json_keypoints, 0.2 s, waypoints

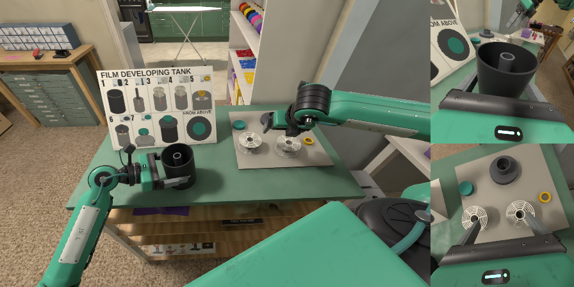R 449 -448 962, 46 -25 -85, -48 -88 -1, 103. L 497 -83 905, -4 -97 -26, -100 4 -1, 98. Camera 127 -37 1369, 64 -30 -71, -43 -90 0
{"right": {"points": [393.6, -418.5, 1064.9, 478.3, -394.0, 962.8, 419.0, -502.0, 962.0]}, "left": {"points": [501.0, 33.3, 936.1, 437.9, -80.2, 904.8, 555.6, -84.8, 905.7]}}

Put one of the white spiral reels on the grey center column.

{"right": {"points": [391.4, -460.2, 1039.2, 476.6, -443.5, 936.0, 408.1, -545.9, 936.4]}, "left": {"points": [501.0, 33.3, 936.3, 443.8, -80.5, 905.0, 549.7, -84.7, 905.9]}}
